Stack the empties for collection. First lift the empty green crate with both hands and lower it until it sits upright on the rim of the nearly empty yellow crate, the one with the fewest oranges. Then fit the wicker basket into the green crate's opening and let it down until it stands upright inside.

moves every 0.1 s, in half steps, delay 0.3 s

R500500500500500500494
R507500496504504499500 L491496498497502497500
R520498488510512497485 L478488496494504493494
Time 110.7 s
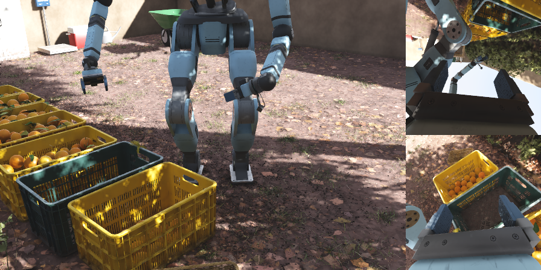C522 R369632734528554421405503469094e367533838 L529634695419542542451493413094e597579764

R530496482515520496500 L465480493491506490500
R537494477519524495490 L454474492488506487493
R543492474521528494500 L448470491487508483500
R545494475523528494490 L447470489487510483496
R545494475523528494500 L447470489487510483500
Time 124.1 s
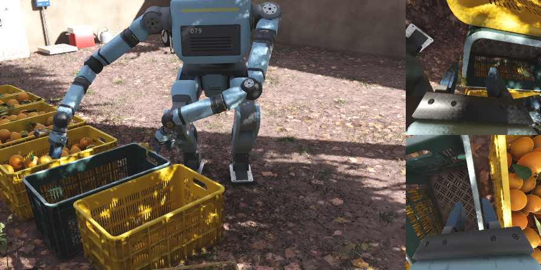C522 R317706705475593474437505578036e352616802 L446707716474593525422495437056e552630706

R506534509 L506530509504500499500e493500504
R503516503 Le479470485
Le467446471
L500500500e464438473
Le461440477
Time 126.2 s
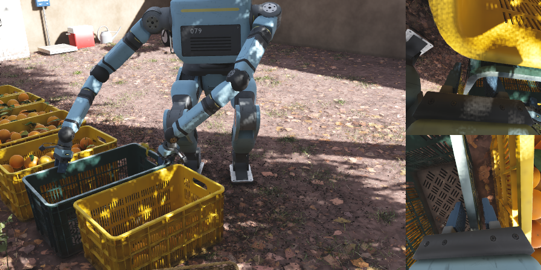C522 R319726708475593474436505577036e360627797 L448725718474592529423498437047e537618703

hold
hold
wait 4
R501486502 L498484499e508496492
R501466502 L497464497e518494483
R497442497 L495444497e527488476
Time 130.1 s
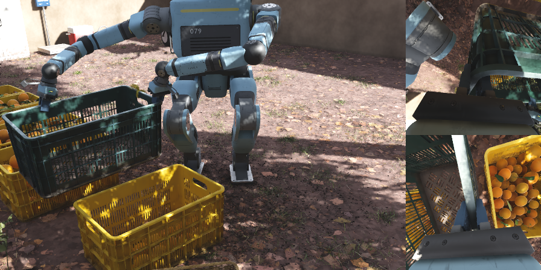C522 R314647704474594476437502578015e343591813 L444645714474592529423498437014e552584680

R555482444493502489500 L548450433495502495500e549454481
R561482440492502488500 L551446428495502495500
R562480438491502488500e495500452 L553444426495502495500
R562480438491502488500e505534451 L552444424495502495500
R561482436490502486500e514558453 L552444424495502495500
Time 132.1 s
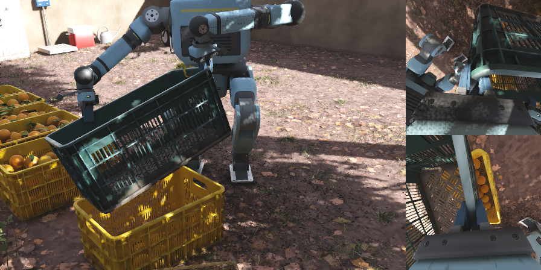C522 R384641645506595471453529584015e360619756 L504593641513597523419523446014e589545674

R602502456491506482500e558534462 L560442447495506489500e500438515
R603504460491506482500 L559444449495506489500e495432518
R604504462490506480500 L557444451493506489500e493446514
R604506462490506480500 L553446452493506489500e492456515
R604506464491506482500 L554452454495506491500e487458514
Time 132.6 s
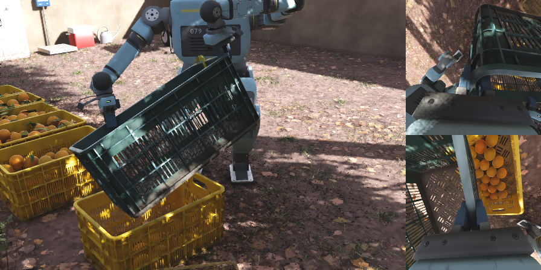C522 R411644633518593467463538585015e375628742 L522578624528594519421534450014e589533676

R602506464491506482500 L552452455495506491500e489468511
R602506464491506482500 L549454458495506489500
R603510466491506482500 L549458458495506489500
R603512466491506482500 L547462458495506491500
R602512464491506482500 L545464461495506491500
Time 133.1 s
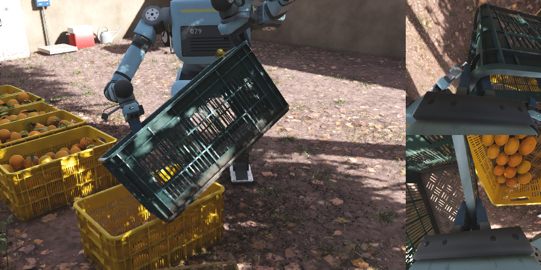C522 R438648622530588463473545585015e392634732 L538566611543589514424544452014e585521680

R598520465491506482500 L542474464495506491500
R594530466491508482500 L538486465495506491500
R587542468491506484500 L534506466497506490500
R579552469492506486500 L532522466498504492500
R569562471494506487500 L527538470499504496500
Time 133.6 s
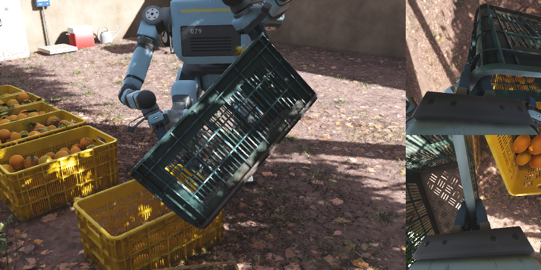C522 R465656613540582459484551585015e411637725 L551560600555583509428553454014e581521680

R559566474493504489500 L524546473497504497500
R546566477494504491500 L517550479498504499500
R535560482494504491500 L510550483500502500500
R525552485 L505544486500502500500
R519544487 L501538489
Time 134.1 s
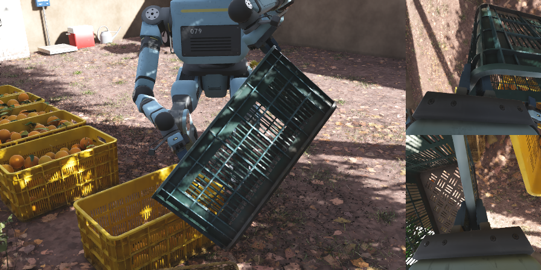C522 R483675605546577456492553584014e428638720 L560571591563577505432559456014e579529677

R516534490495504495500 L502530493499502502500
R512524492 L499520496
R507508494 L498508499
hold
hold
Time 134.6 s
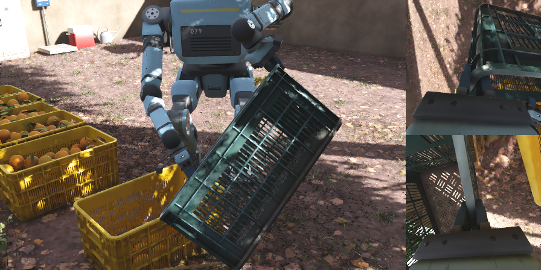C522 R489690601548575455494554584015e437636717 L563584587565576504433560456014e577539675

hold
hold
Re492502500
Re478494494
Re468490490
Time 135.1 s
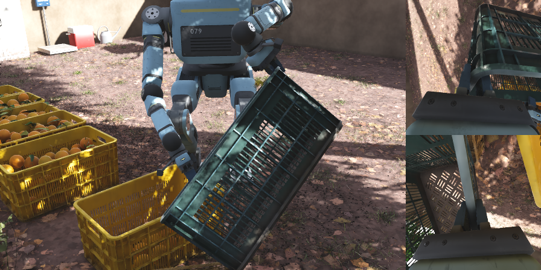C522 R489691601548575455494554584015e439635716 L563585587565576504433560456014e577540674

Re465488487
Re465484485
Re471480483
Re471480483
R504492499e468474480 L494492502
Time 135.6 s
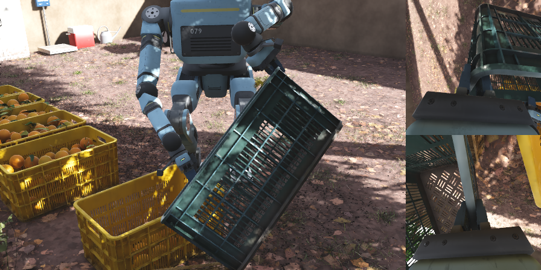C522 R489691601548575455494554584015e433632713 L563585587565576505433560456014e577540674

R501504498e488486487 L494504502
R503520497e514502496 L494520502
R501536498495502497500e531508500 L494536502e499510498
R503542497e543506499 L495542503
R510542499e553502498 L502542506
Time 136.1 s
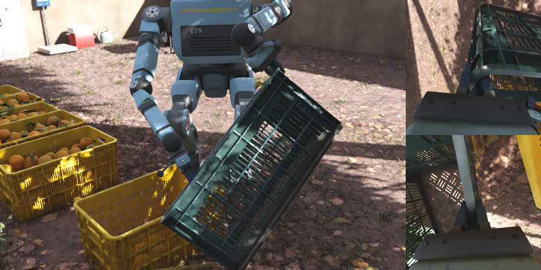C522 R490693601548575455494554584015e428626709 L563587587565576504433560456014e576541674

R520548505e561500496 L512548505
R539530512e546506500 L528528511501500504500
R553504519499500496500e526510505 L540502518
R562496523e520510505 L546490519502498499500
R564496522e518508505 L546490517
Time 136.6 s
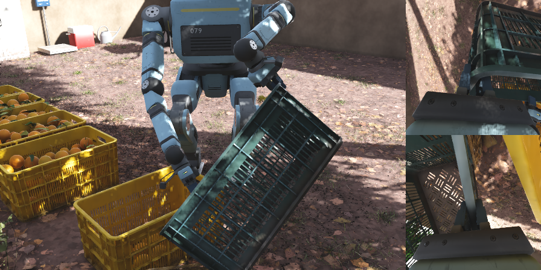C522 R492706601547574452496556583014e441626708 L565600587565576503432559457014e579545674

R565498526503496495500e520510505 L548492518
R563498527e522506504 L548494518503496497500
R563498527e524506504 L548494518
R564498528e526506505 L546492519
R564496528503498497500e526506505 L546492519501498498500
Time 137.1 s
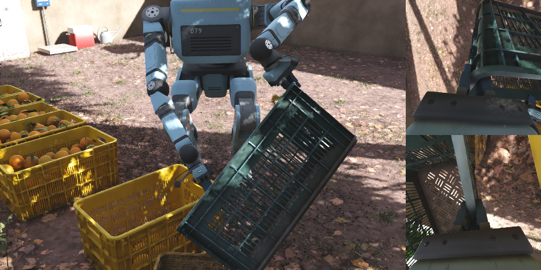C522 R506707605548573452498556583014e447628710 L579600592565576503432559457014e594539675

R563496527e526504505 L546492519
R563496527e530502502 L549492520
R562496529503496497500e530502504 L549492520502496499500
R560496529e530502504 L547492520
R560496529503496497500e528502505 L545494521501498498500
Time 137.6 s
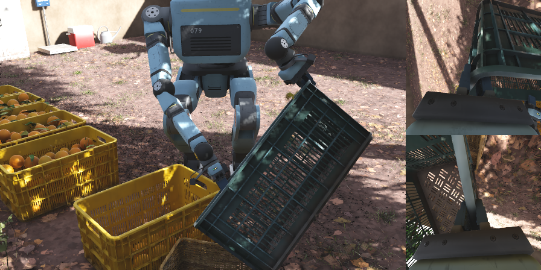C522 R521707611548573452499556583014e454629711 L593599596566575503433561458014e607536678

R560496531e528502505 L547494522504496499500
R561496533503496497500e526500503 L547492522
R559494534503496497500e524500504 L546492523e542502518
R557494534e525502508 L546492523502498499500e549512520
R555494537503496497500e525504508 L546494525502498499500e547508520
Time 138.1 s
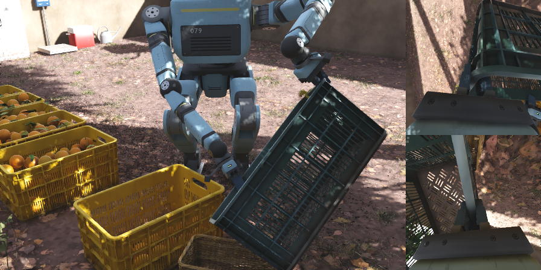C522 R536707618549574454498554584014e461628713 L606600601566575505433562459014e619533683

R556492539e524504506 L547492527504496499500
R554490539505496497500e520506505 L544490525504496499500
R549490536503496497500e515504502 L540490526
R542492534503496497500e510500497 L535492524502496499500
R537490531e504498493 L530492521504496499500
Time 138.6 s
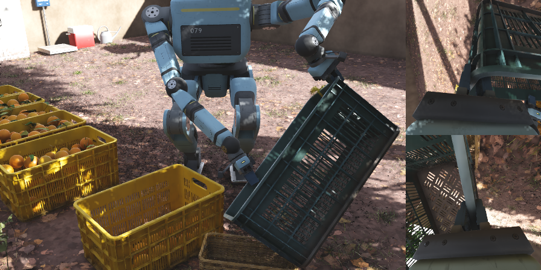C522 R550707626550574456498552585014e468628715 L620599608567574508434563460014e631534688

R531492529503496497500e504500493 L524492518
R525492524e505502495 L517492518
R517494518e503502495 L509494512
Re499504498
L499494502
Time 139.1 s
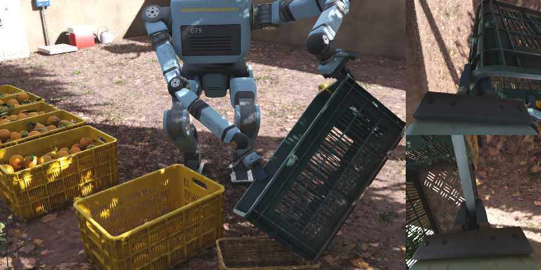C522 R559706633551575458497550586014e470627715 L629599613566574510434564460014e639533694

R506494507 L499494502500498500500
hold
R512494515 L506494509502498499500
R522494527504496499500 L515496519
R531492539e501510502 L528496528504496499500
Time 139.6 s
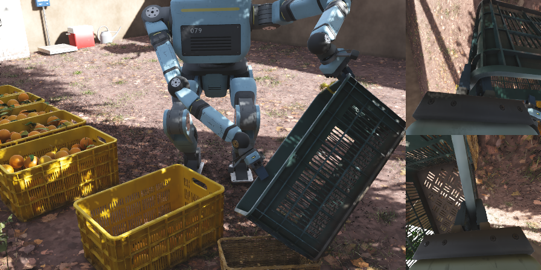C522 R560706635551575458497550587014e470627715 L630599614566574510434564460014e641532695

R533492547506494498500e499508498 L531498531506494500500
R535490553508492500500e498508499 L535498536506492500500
R534490555508492500500e496510501 L535500538506492500500
R528490559509492502500e492514502 L536504540507494502500
R525490564511490501500e488514503 L534506543509492502500
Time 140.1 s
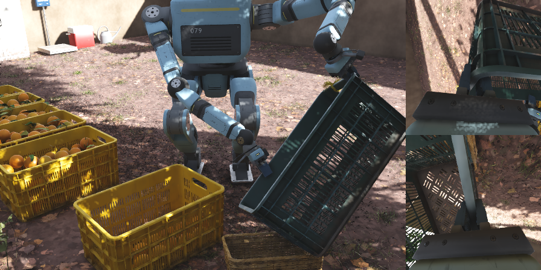C522 R566705642551577461495548588014e470628716 L637599620566574513434565461014e646533699

R520490567511490503500e484514502 L531506546511490501500
R514488569513488503500e480514501 L527506547511490501500
R506488569514488505500e473512501 L521508548511488501500
R500488568514488505500e473512499 L517510547511488501500
R493488566514488505500e470510498 L511512549511490503500
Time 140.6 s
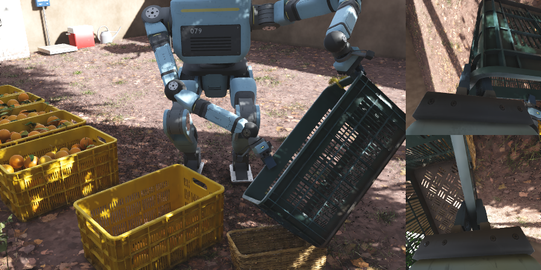C522 R571703656550580466491543590015e466631717 L647601631562576520433564463014e656533708

R487490566514488505500e466502490 L507514550509490504500
R482490565512488507500e466498488 L505516548509490504500
R479490562512488507500e467502494 L502518547509490504500
R478492558512490505500e470504496 L498516546509490504500
R479492553510490506500 L497516542507492502500
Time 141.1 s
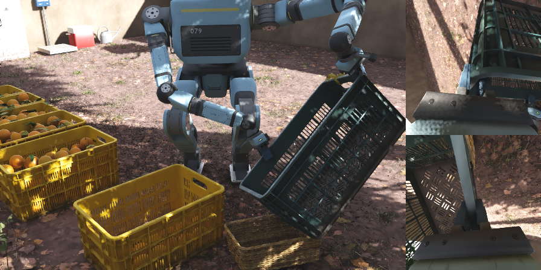C522 R568700671548584475484536592015e457634717 L651604644557577529432564463014e663535716

R478492543510492506500 L495512536504494501500
R483490536506492507500 L494504533502496499500
R484490527 L491500527500498500500
R485492523501498504500 L491500521500498500500
R492494515 L493498512
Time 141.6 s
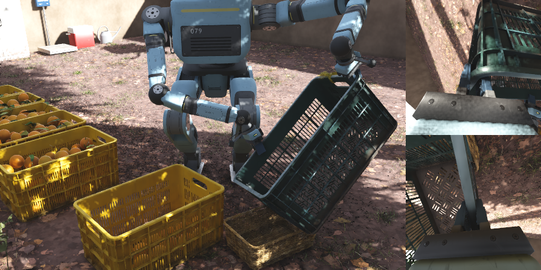C522 R562698684546588486475527593014e447635716 L651609655551577538432563463014e668539722

hold
hold
hold
R492488486 L488488485
R483478469 L480478466e475482467
R481464460 L476464459e473476468
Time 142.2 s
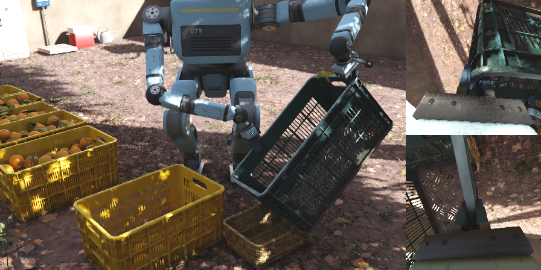C522 R560698687544589487474527593014e444635717 L650609659550578539431562463014e670540725

R484446463497502503500 L480446464e477474477
R486422473 L485420475496500501500e488472495
R490404484497500503500 L491402488e498472509
R487394491497500505500 L491398498496500501500e502470516
R481392493497500505500 L492400502495498503500e501466518
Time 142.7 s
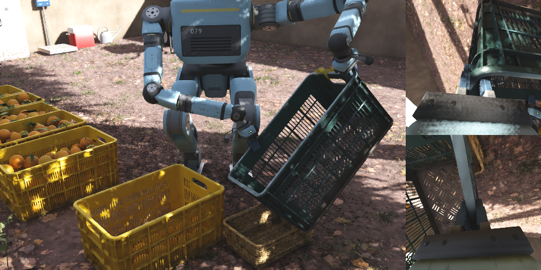C522 R556691680544589488473526593014e441632712 L646603651549577540432563463014e665536718

R475392492497498505500 L488404503495498505500e495454518
R469392492496498507500 L484406502495498505500e486438516
R457398487496498507500 L475416500495498505500e482440511
R441408481494498510500 L467432501494498508500e484454509
R425424477493496514500 L464464504493496512500e494478508
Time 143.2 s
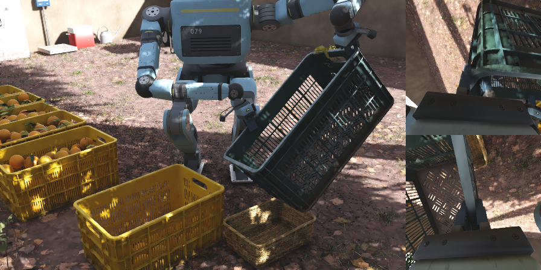C522 R551664677541590488471526592014e434621704 L644579650546579540430560462014e665527722

R414438473492494517500 L460492507492494517500e505498509
R405456470491494521500 L459524509491494521500e512514507
R398470467491492521500 L456548512489492522500e517524508
R394478468492492523500 L450564515490492523500e518530505
R395482470491492521500 L446570515490492523500e518534504
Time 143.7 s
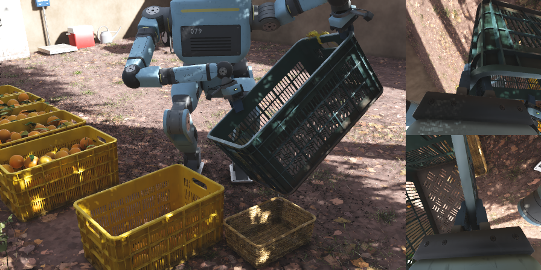C522 R534643672531594486465525590014e421608697 L636567651536585539426551457014e662518724

R397486470489492522500 L442576514490492523500e519546501
R397490470489492522500 L438580515490492523500e518554497
R402492473491492519500 L435582513492492523500e515558494
R406494475490494517500 L433578512491492521500e510558489
R406496475492494515500 L429574507493494521500e500540484
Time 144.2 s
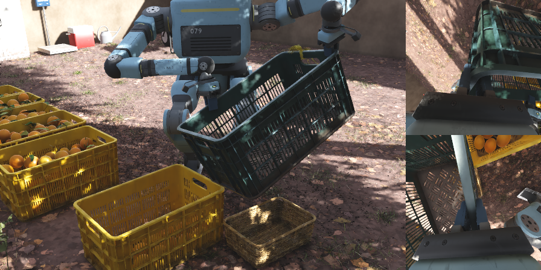C522 R505639663511598482453521586014e403596697 L623586655515593535421532448014e666528724

R406498474491494513500 L422568502493494519500e486522473
R402500473492496510500 L412554495493496514500e475514459
R399498469494496508500 L406542488493496512500e464508450
R397496470493496506500 L403536485492498510500e456510444
R397498472493498506500 L402534483494498510500e451512443
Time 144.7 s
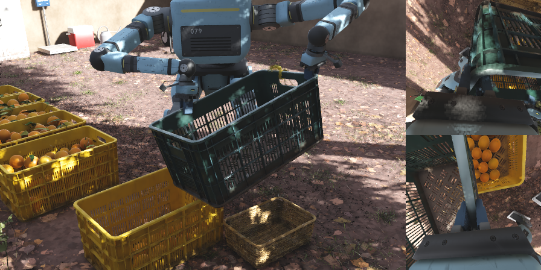C522 R478640656494597477444516582014e387589702 L604609657495595531420515442014e667540719

R399498469493498506500 L404534480494498510500e450512445
R399500469493496504500 L402534481492498510500e446514446
R399500469493496504500 L402536481492498510500e445518449
R401500471493496504500 L404536480494498510500e441520450
R403500470493496504500 L404536480494498510500e437528451
